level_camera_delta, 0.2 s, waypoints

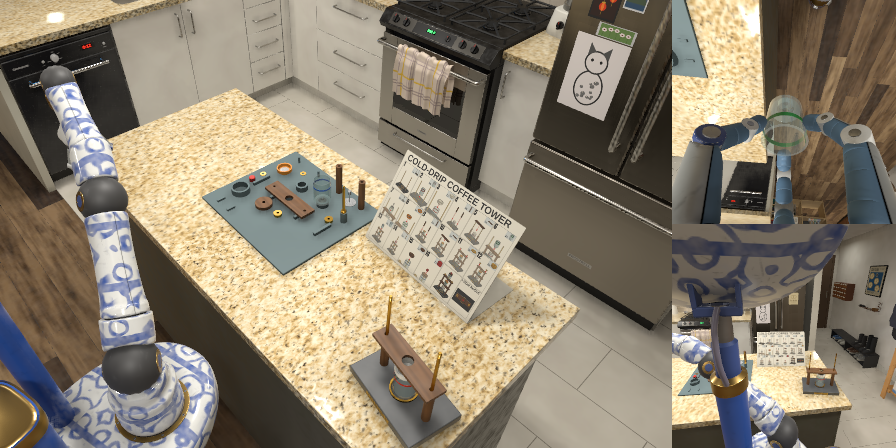R -646 829 1130, -8 99 15, -96 -4 -27, 47, tips 0 -30 146, 28 16 146, -28 16 146. Base. Camera 1163, 0 68 73, 100 0 0

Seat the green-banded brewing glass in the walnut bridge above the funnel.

R500500500500500500485t500509497i486493495m514493495 B482450521
